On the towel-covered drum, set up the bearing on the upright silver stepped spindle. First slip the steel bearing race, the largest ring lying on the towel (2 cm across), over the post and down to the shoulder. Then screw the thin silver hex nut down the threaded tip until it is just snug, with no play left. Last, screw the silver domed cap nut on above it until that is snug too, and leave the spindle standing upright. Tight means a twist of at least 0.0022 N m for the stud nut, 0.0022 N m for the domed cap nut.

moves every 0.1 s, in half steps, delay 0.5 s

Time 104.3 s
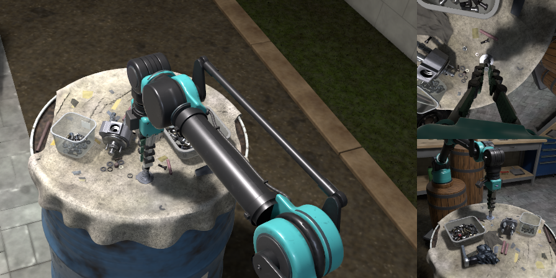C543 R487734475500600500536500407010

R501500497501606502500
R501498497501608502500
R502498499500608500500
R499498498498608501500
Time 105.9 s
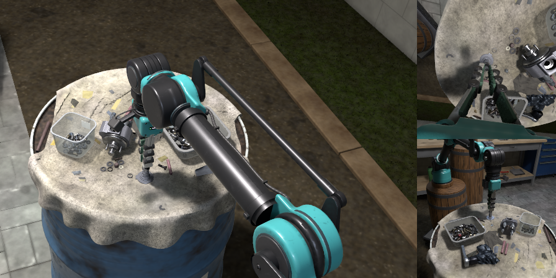C543 R487734475500600500471500596010

R501498497500522500500
hold
hold
R502498499500498500507
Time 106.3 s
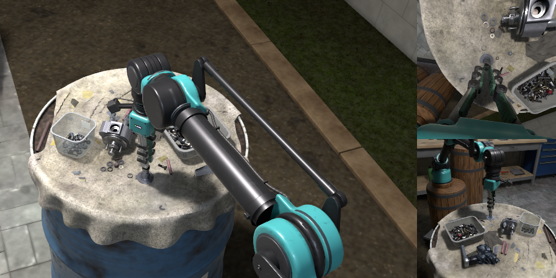C543 R487734474500600500549500587010

hold
hold
R501498497
R501496497502492499500
R501496497502456499500
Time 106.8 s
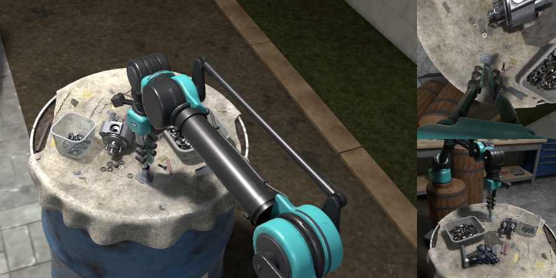C543 R487734474500600500565500576010

R501496497500416500500
R501494497500396500500
R501494497500392500500
R501494497500392500500
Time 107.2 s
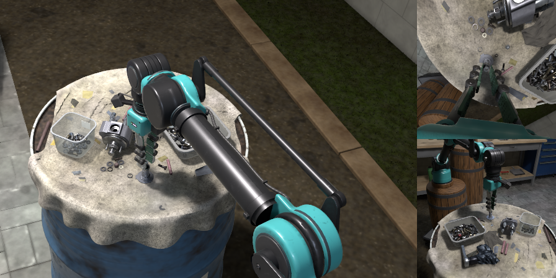C543 R487735475500600500564500577017

R501496497500394500500
R501496497500394500500
R501494497500392500500
R502494499500392500500
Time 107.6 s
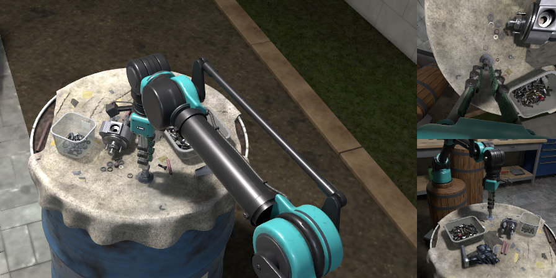C543 R487734475500600500517500599017

R502496499500394500500
R501496497500394500500
R501496497500392500500
R501496497500392500500
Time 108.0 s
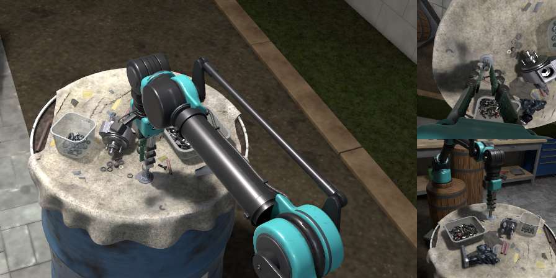C543 R487734474500600500441500581017

R501496497502394499500
R501496497502394499500
R501496497500392500500
R501496497500392500500
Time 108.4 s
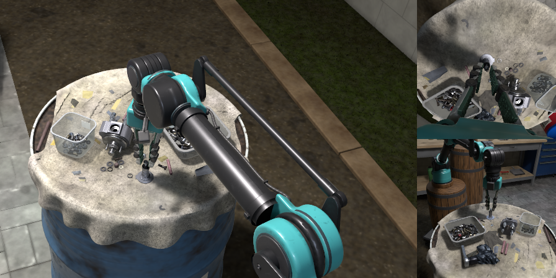C543 R487734475500600500401500513017

R501496497500392500500
R501496497500394500500
R502496499500394500500
R502496499502392499500
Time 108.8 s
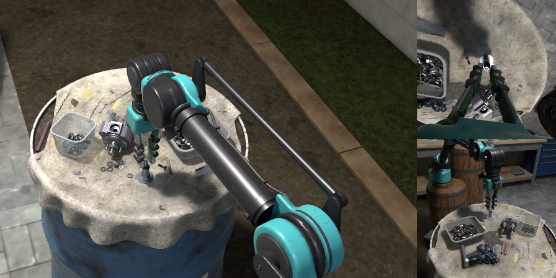C543 R487734474500600500422500438017

R501496497502392499500
R500496496500394500500
R501496497500394500500
R502496499500392500500
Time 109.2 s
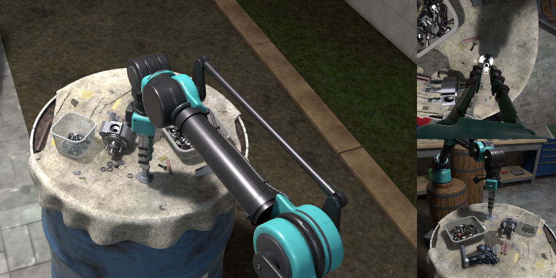C543 R487734474500600500491500400017

R501496497500400500500
R501496497500438500500
R501496497500478500500
hold
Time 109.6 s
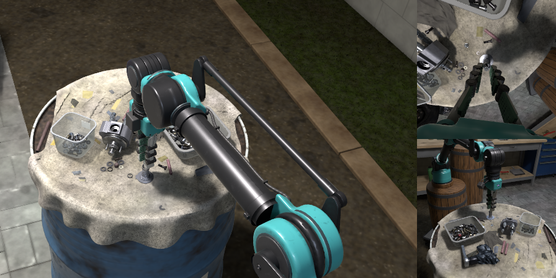C543 R487734474500600500565500424017

hold
R501498497501500502491
hold
hold
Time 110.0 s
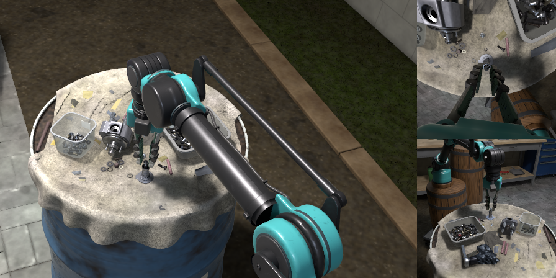C543 R487734474500600500598500481017

hold
hold
hold
R501496497500508500500
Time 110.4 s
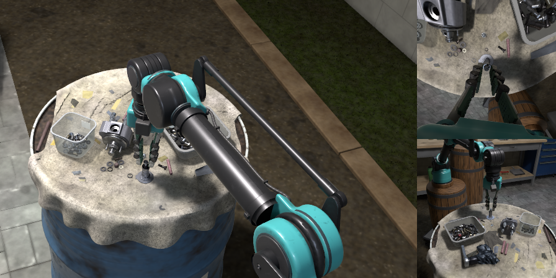C543 R487734474500600500599500483017

R501496497500544500500
R502498499500584500500
R502498499500604500500
R501498497500608500500
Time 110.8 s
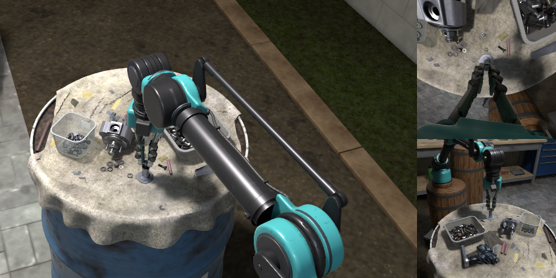C543 R487734474499600500599500483010

R501498497500608500500
R501498497500606500500
R501498497500606500500
R501498497500608500500
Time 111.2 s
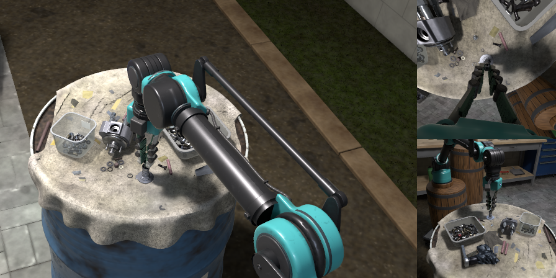C543 R487734475500600500583500444010

R501498497500608500500
R501498497500608500500
R501498497500606500500
R501498497500606500500
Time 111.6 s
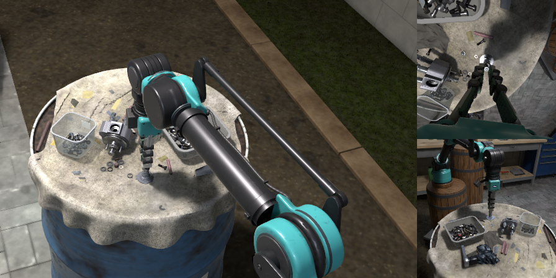C543 R487734475500600500517500401010

R501498497500608500500
R502498499500608500500
R502498499501606502500
R501498497501606502500
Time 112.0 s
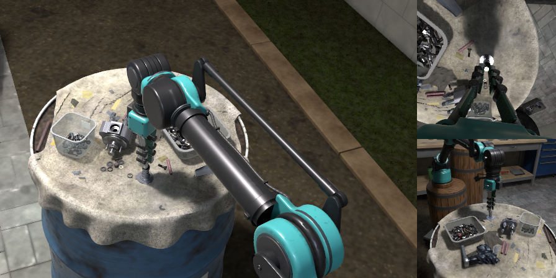C543 R487735474500600500440500420010

R501498497500608500500
R499498498498608501500
R501498497501606502500
R502498499500606500500
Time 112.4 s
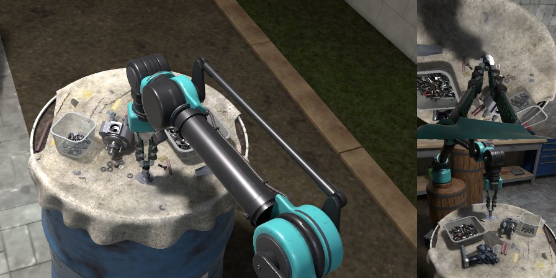C543 R487735475500600500401500488010

R501498497500608500500
R501498497500608500500
R501498497501608502500
R502498499501606502500
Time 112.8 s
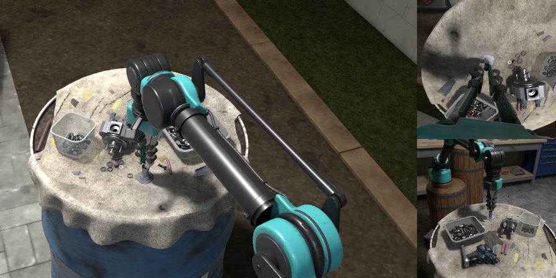C543 R487735475500600500422500563010

R502498499500606500500
R501498497500600500500
R501498497500564500500
hold
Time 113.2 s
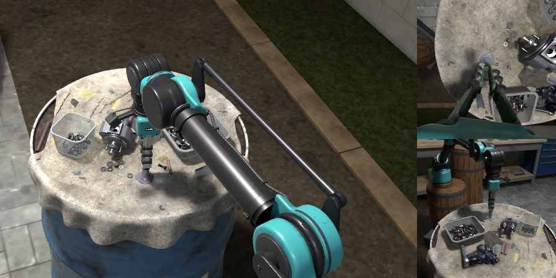C543 R487735474500600500492500600010

hold
hold
R501498497500500500507
hold
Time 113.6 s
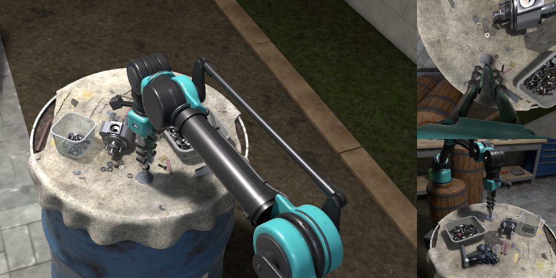C543 R487735474500600500561500579010

hold
hold
hold
hold
R502494499502474499500
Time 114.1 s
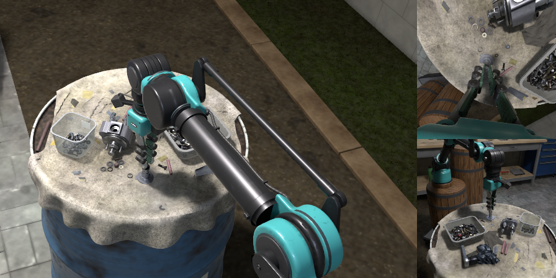C543 R487735474500600500565500576010

R502494499502432499500
R501494497500404500500
R501496497500394500500
R501496497500392500500
R501496497500392500500
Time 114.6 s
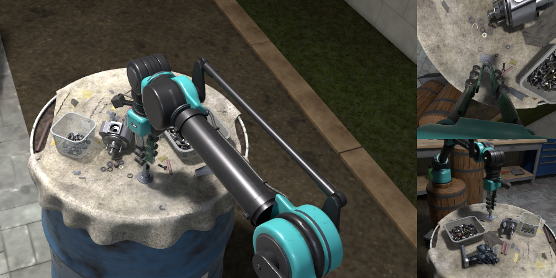C543 R487735474500600500565500576017

R501494497500394500500
R501494497500394500500
R501494497500392500500
R501496497500392500500
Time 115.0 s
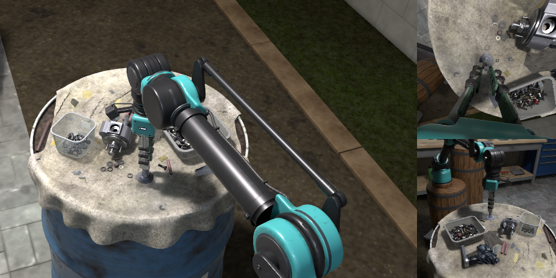C543 R487735475500600500507500600017

R501496497500394500500
R501496497500394500500
R501496497500392500500
R502496499502392499500
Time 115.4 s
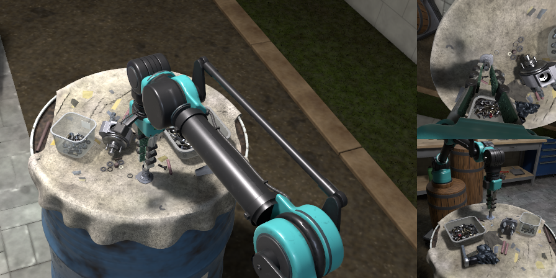C543 R487734475500600500433500574017

R502496499502394499500
R501496497500394500500
R501496497500392500500
R501496497500392500500
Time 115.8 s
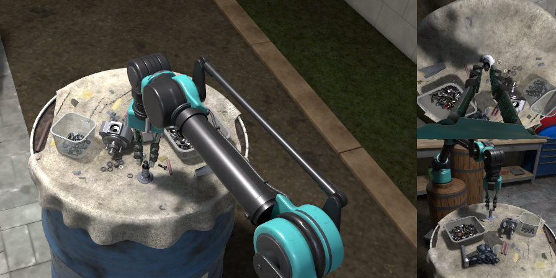C543 R487734474500600500400500503017

R501496497500392500500
R501496497502394499500
R501496497502394499500
R501496497500392500500
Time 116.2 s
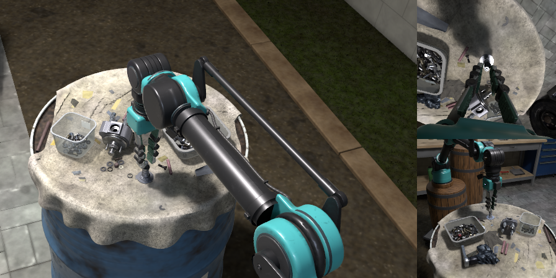C543 R487734475500600500428500430017

R501496497500392500500
R501496497500394500500
R501496497500394500500
R502496499500392500500
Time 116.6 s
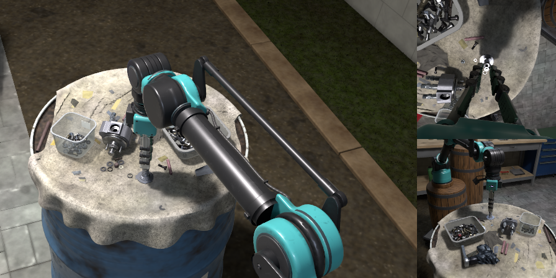C543 R487734475500600500501500400017

R501496497502416499500
R501496497502460499500
R501496497500490500500
hold
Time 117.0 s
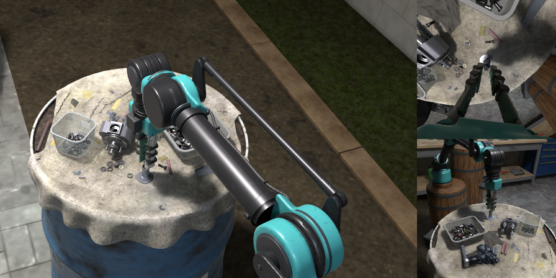C543 R487734474500600500573500431017

hold
R501496497500500500491
hold
hold
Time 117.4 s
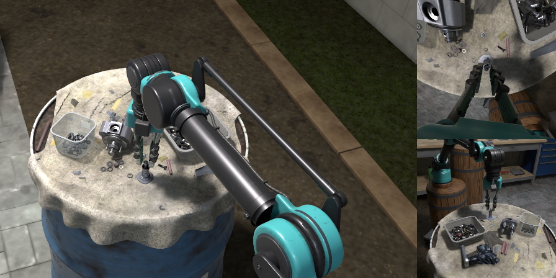C543 R487734474500600500598500483017

hold
hold
hold
R499496498501508502500
R499498498501546502497
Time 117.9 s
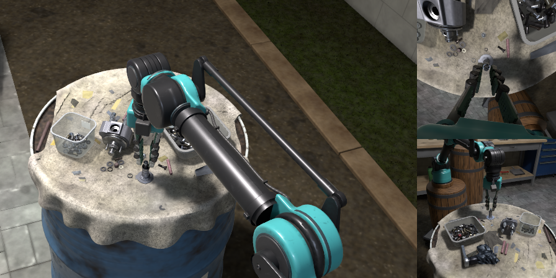C543 R487734474500600500599500483016

R501500497500586500500
R501500497500604500500
R501498497500606500500
R502498499500606500500
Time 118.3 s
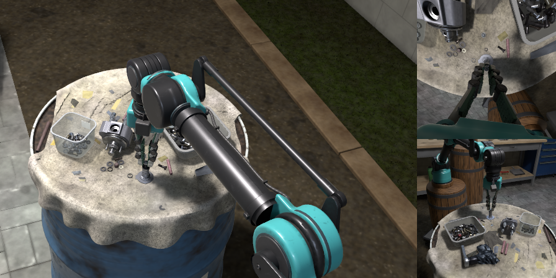C543 R487734475500600500598500482010

R502500499500606500500
R501500497500608500500
R501498497500608500500
R502498499500608500500
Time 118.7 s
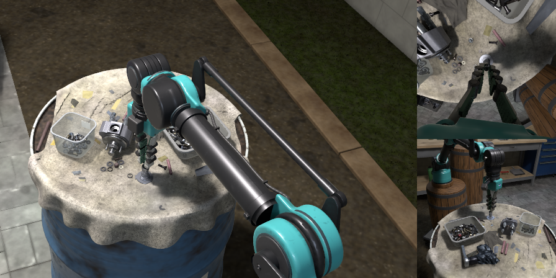C543 R487734474500600500569500428010

R502500499500606500500
R501498497500606500500
R501498497502608499500
R502500499502608499500
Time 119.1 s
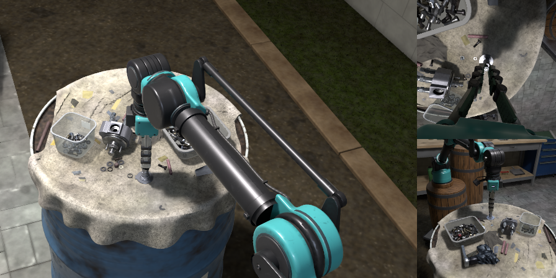C543 R487735474500600500496500400010

R502498499500606500500
R502498499500606500500
R501500497500608500500
R501498497501608502500
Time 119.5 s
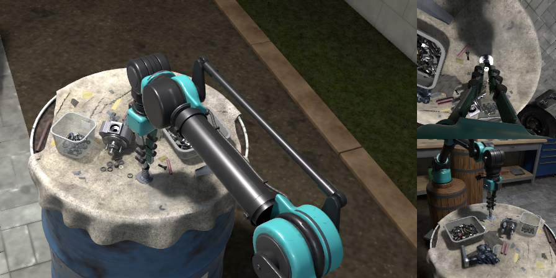C543 R487734474500600500426500433010

R502498499501608502500
R504500499500606500500
R501498497500606500500
R501498497500608500500
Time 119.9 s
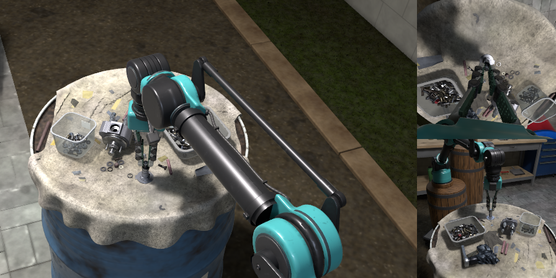C543 R487735475500600500400500507010

R501498497500608500500
R501498497500606500500
R501498497500606500500
R502498499500608500500
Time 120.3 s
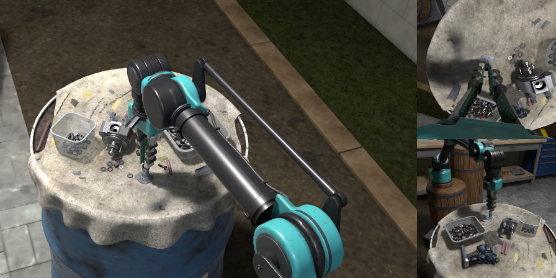C543 R487735475500600500436500577010

R502498499500600500500
R501498497500562500500
R501498497500522500500
hold
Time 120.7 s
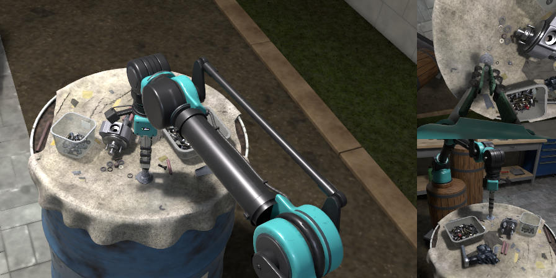C543 R487735474500600500511500599010

hold
R503498497502500499507
hold
R501498497500498500500
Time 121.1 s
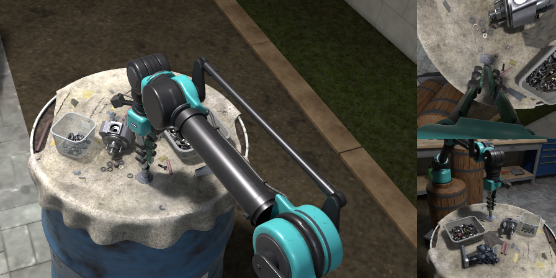C543 R487735475500600500564500577010

hold
R501496497500492500500
R501496497500454500500
R501496497500414500500
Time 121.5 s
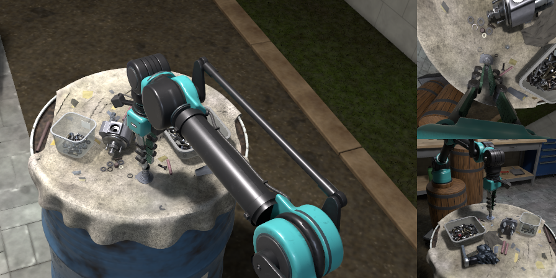C543 R487735474500600500565500576010

R501496497500396500500
R501494497500394500500
R502494499500394500500
R502494499500392500500
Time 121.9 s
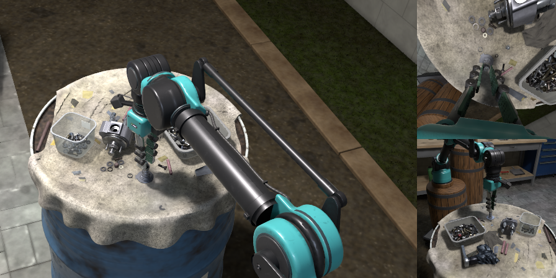C543 R487735474500600500559500580017

R501496497500392500500
R501496497500394500500
R501496497500394500500
R501494497500392500500
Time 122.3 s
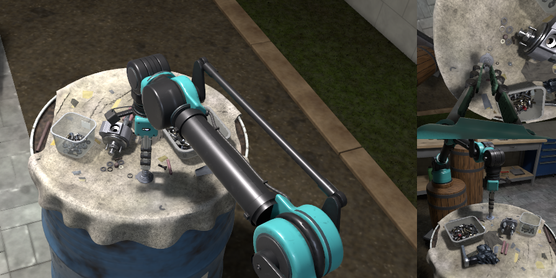C543 R487735474500600500487500599017

R501496497500392500500
R501496497500394500500
R501496497502394499500
R501496497502392499500
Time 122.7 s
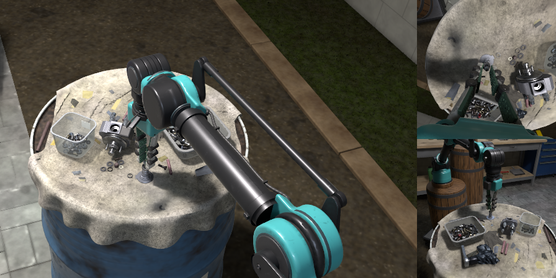C543 R487735475500600500420500559017

R501496497500392500500
R502496499500392500500
R501496497500394500500
R501496497500394500500
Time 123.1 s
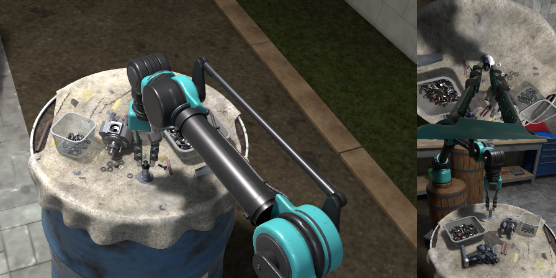C543 R487734475500600500401500483017

R501496497500392500500
R501496497500392500500
R501496497500394500500
R501496497502394499500
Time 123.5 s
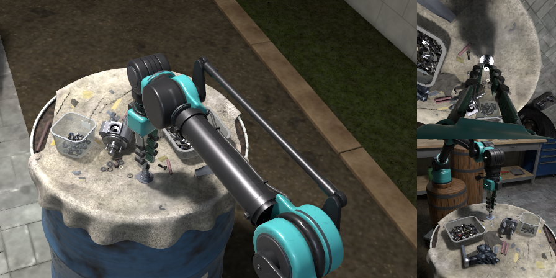C543 R487734475500600500444500417017

R502496499502392499500
R501496497500392500500
R501496497500394500500
R501496497500400500500
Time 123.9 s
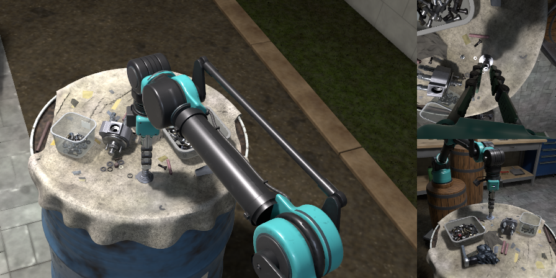C543 R487734474500600500521500402017

R501496497500438500500
R501496497500478500500
hold
hold
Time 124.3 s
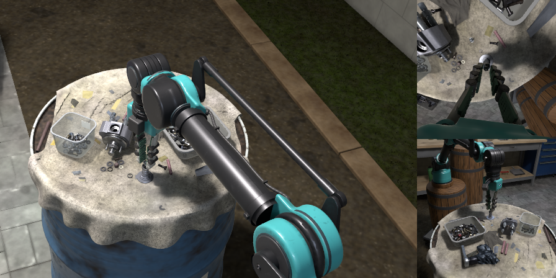C543 R487734474500600500585500447017

R502496499500500500491
hold
hold
hold
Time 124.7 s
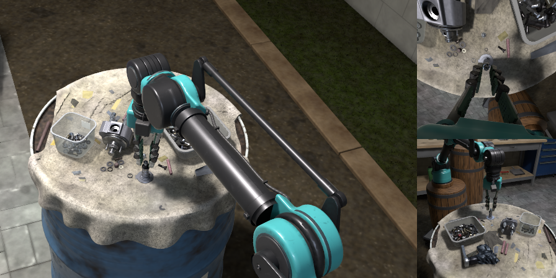C543 R487734474500600500599500483017

R501498497501508502500
R501498497501546502500
R501498497500586500500
R499500498500602500500
R499500498500606500500
